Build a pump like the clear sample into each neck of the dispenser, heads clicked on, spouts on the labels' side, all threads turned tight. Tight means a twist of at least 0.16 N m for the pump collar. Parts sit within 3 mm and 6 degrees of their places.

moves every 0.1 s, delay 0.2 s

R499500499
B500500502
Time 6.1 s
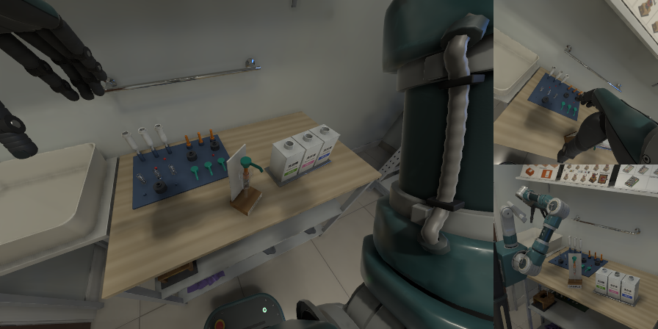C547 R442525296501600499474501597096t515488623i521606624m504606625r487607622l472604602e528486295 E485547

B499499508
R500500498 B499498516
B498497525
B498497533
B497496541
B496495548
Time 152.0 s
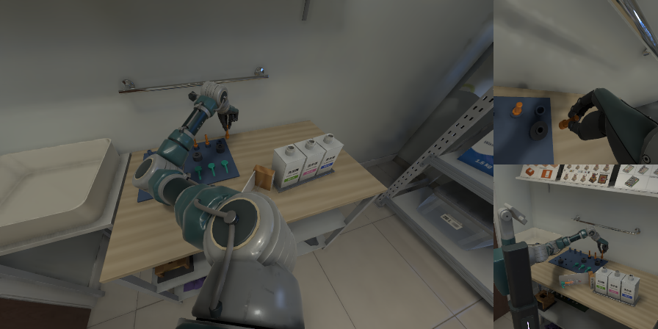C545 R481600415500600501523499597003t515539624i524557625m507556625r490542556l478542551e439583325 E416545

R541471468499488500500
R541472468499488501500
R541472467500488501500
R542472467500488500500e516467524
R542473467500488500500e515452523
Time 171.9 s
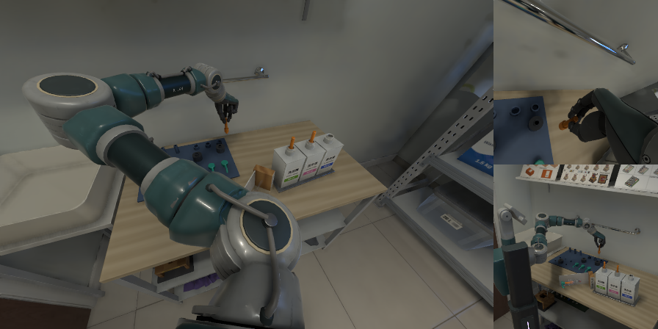C545 R485587409499600500542500591002t515538624i524555626m506555625r490543556l478542551e433528317 E416545

R556485487e524480518
R556486487e526482519
R557486487e528484520
R558487487e531486521
R557488487e533488521
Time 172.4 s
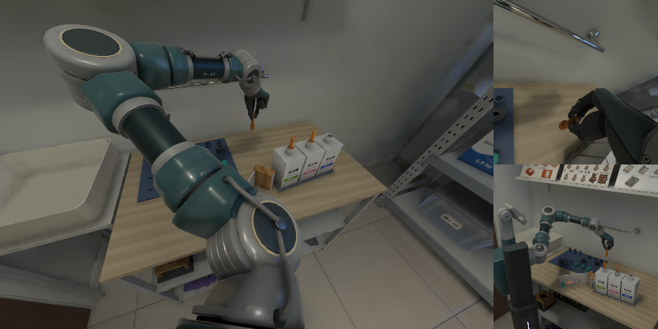C545 R510581403499600500543500590002t515538624i524555626m506555625r490543556l478542551e445517326 E416545

R557490486e535490521
R557490486e537492521
R558491486e539495522
R558492487t500511496i498491496e541498521
R558494487
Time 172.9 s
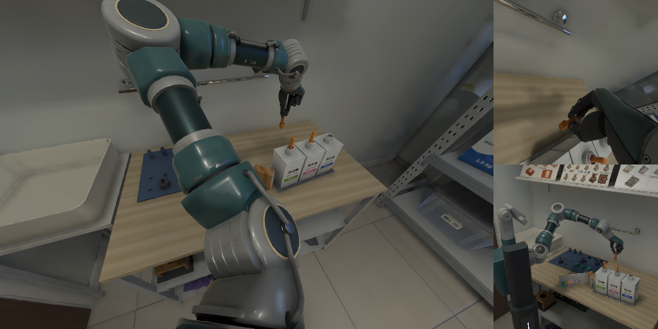C545 R539575397499600500543500590002t515538624i524555626m506555625r490543556l478542551e464511336 E416545

R557495486500501500500
R556496486
R554499487
R545502489
R533504491t503512496i498493497e527522515
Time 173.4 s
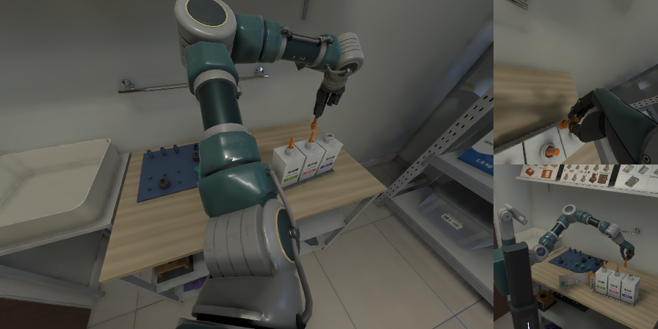C545 R569573390499600500543501590002t513537624i524554625m506555625r490543556l478542551e486514346 E416545

R517502495e514519511
Re505510505
hold
hold
hold
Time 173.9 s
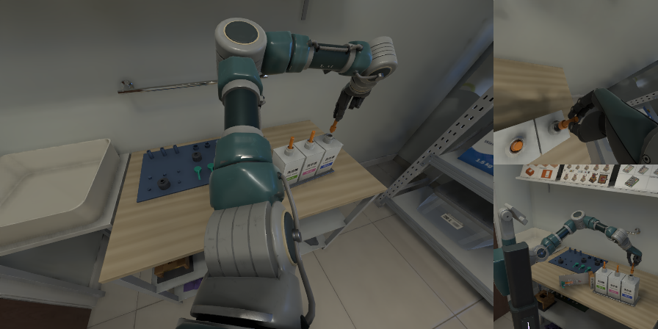C545 R581574388500600500543501590002t514538624i524555625m506555625r490543556l478542551e493519350 E416545

hold
hold
R498499499
hold
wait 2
R499506498502500498500
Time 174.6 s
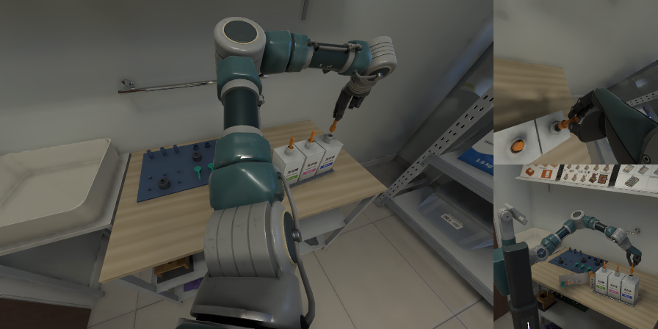C545 R580574388500600500543500590002t514538624i524555625m506555625r490543556l478542551e493519350 E416545

R498512497503500497500
R498514497
R498511499501500499500
R499511499
R499511499
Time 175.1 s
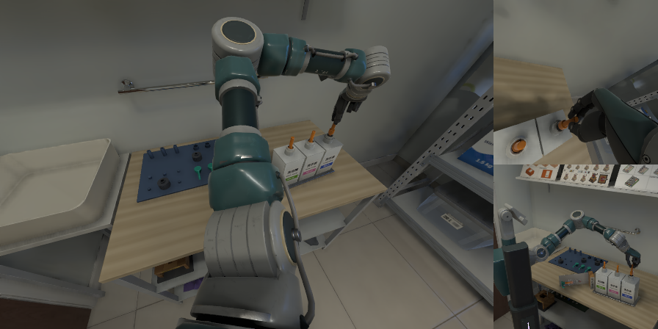C545 R580578387502600502543497590002t514538624i524555625m506555625r490543556l478542551e492520350 E416545

R500513499
R500513499
R499509499
hold
hold
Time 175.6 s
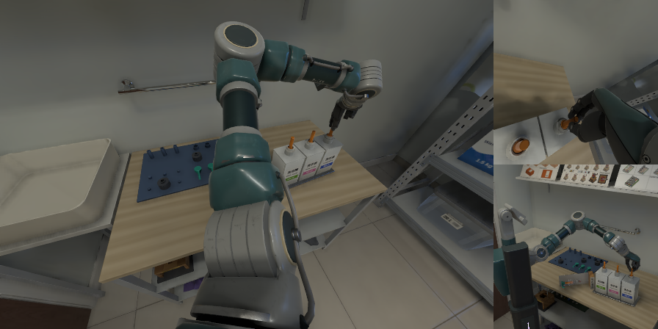C545 R580585387503600503544497590002t514538624i524555625m506555625r490543556l478542551e492521350 E416545

hold
Rt501506498i499496499m500498499
R500499499501501500500t499500500i500499500m500499500
R500499499501502500500t500499500i500501500m500501500
R499499499500502500500t500499500i500502500m500502500
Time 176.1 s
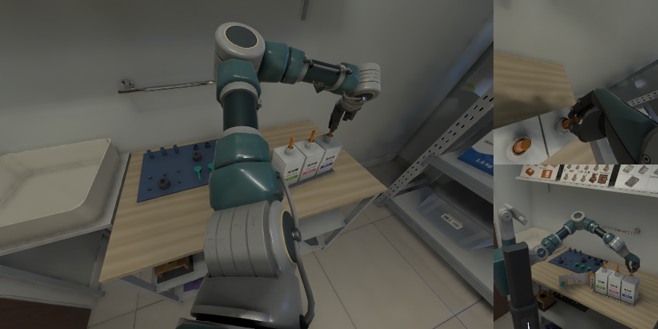C545 R580585387503600503544496590003t514537624i524555625m506555625r490543556l478542551e492521350 E416545

R499499499500502500500t500498500i500502500m500503500
R498497499t500497500i500503500m500503500
R496486498500499500500t501492500i500509500m500510500r500500503l500499503
R490473497500497500500t501487500i499514500m500514500r500499504
R473468494t501483500i499517500m500517500r500497504l501498506
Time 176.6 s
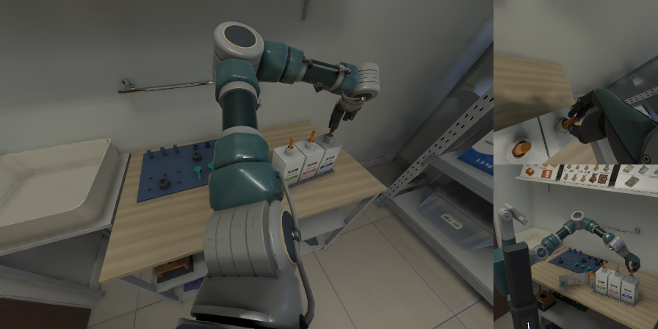C545 R580583387503600503546496589013t514532624i525560625m506561625r490542557l478541551e491520350 E416545

R455471491t500482500i500517500m500517500r500498505l501499504
R440479489499500500500i500512500m500512500r500499505l500500503
R435487489r500501503l500500502e443486471
R433495489r500500502e443491468
R434500489i500501500r500500502
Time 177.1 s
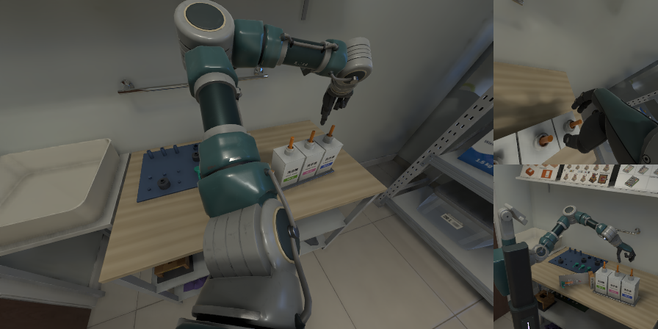C545 R557571384503600503544496590057t514511624i524583625m506583625r490540564l478540558e470511339 E416545

R434505488499500501500l501500501
R435507488
R435509488
R435511488l500499501
R436513488499501501500
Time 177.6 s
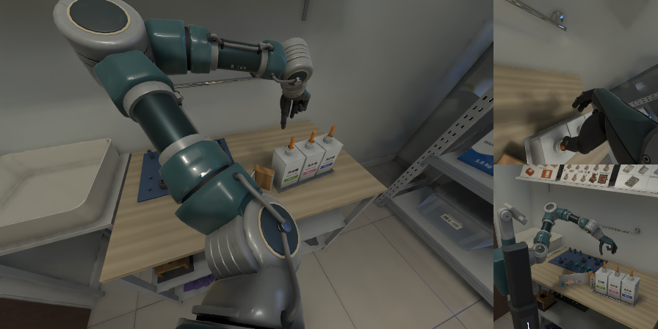C545 R526573379502600502544497590059t514510624i524584625m506584625r490540566l479540559e440515319 E416545

R437515489e462524450
R437516489
R437517488
R438518488e476539451
R438520488e480559457
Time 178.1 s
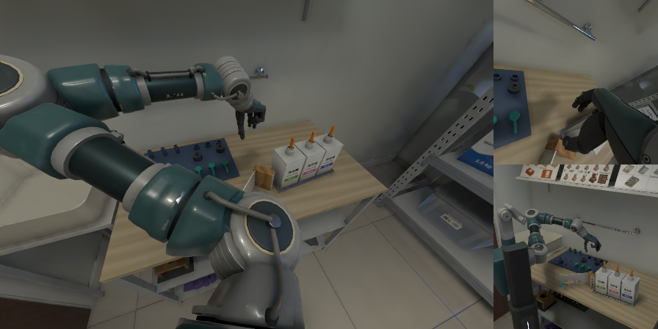C545 R492581374502600502545498589059t514510624i524584625m506584625r490540566l479539560e421529292 E416545

R439522489499501501500e484577461
R439524489e494585467
R440524489e504581473
R441525489e511574477
R441527490e517568485
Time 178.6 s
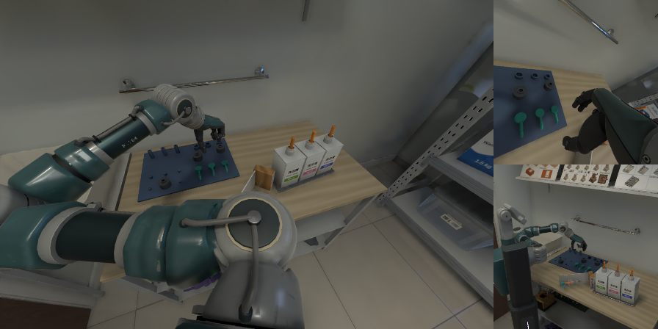C545 R457594368502600501546498589059t514510624i524584625m506584625r490540566l479539560e416567271 E416545

R441528490499501501500e521563493
R442530490e524557500
R445532491e525550506
R450534492500500502500e525543510
R456534493e523535513
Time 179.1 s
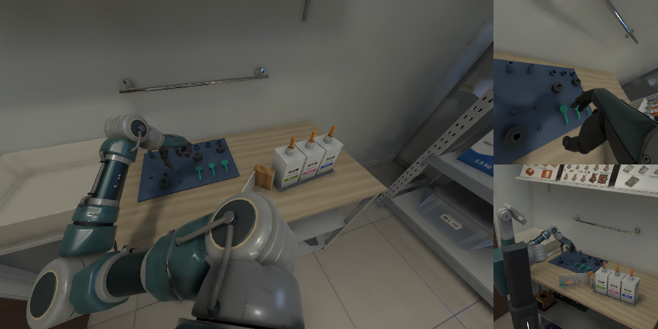C545 R429607363502600500547499588059t514510624i524584625m506584625r490540566l479539560e427598267 E416545

R470530495e519527513
R483524497500500501500e515520511
R494512499e509511508
R498503500
hold
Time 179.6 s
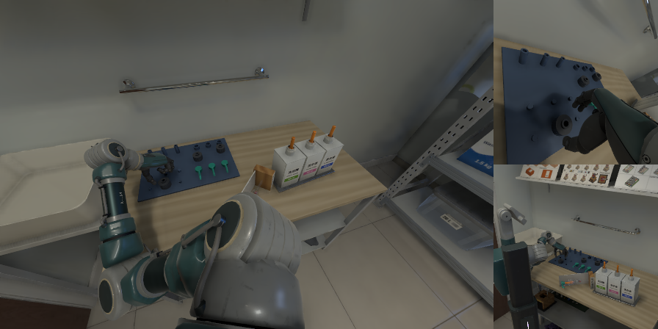C545 R413624360501600500547499588059t514510624i524584625m506584625r490540566l479539560e436611271 E416545

hold
hold
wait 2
R502498500
hold
hold
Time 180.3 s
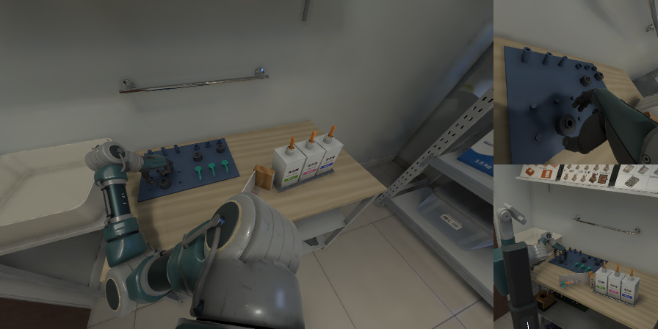C545 R412624361500600500547500588059t514510624i524584625m506584625r490540566l479539560e436611272 E416545

hold
R501508498t501505500i500495500m500495500e507508503
R502517498e514516506
R502521498t500505500i500495500m500495500e518519509
R502517499t500504500i500495500m501495500e516515509
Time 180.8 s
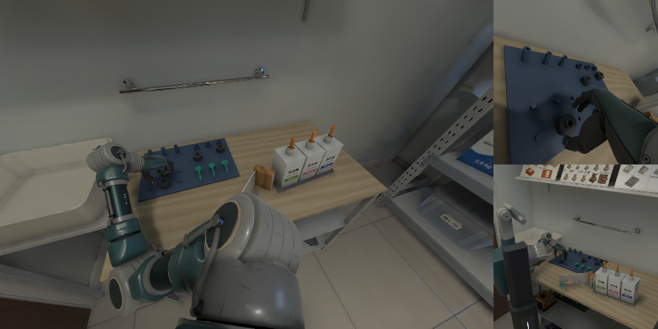C545 R413627361500600500547500588052t515513624i524580625m506580625r490540566l479539560e439614273 E416545

R501510499t500504500i500495500m501495500e510509507
Rt500504500i500495500m500495500
Rt500504500i500495500m500495500
Rt500499500i500495500m500499500
Rt500504499i500498499m500498499
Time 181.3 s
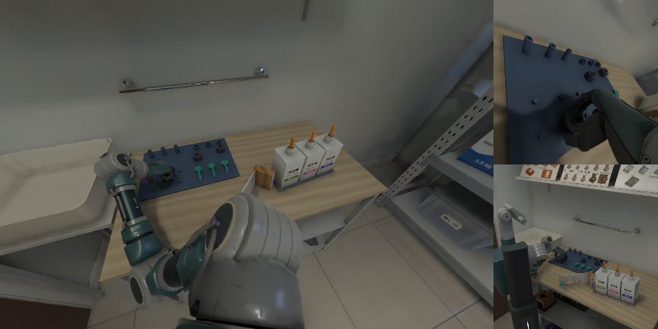C545 R413632361500600500547500589040t515517624i524573626m506573626r490540566l479539560e443619275 E416545

Rt501512498i499496499m500496498r500500497l500501498
Rt502520496i499494498m500492497l501500497
Ri499492499r500500497l501501497
Rt501519497i499491499m499491498r500500497l501501497
Rr500500497
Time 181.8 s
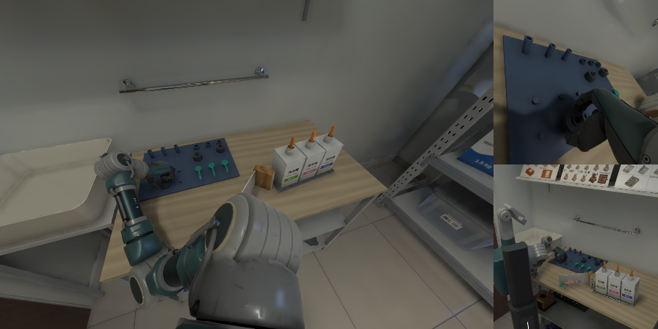C545 R413632361500600500547500589038t515520624i524572625m507572625r490540563l479539557e443619275 E416545

Ri499490498r500500497l500500498
Rt501518496r500500497l500500498
R501500499
Rr500501497l500501498
hold
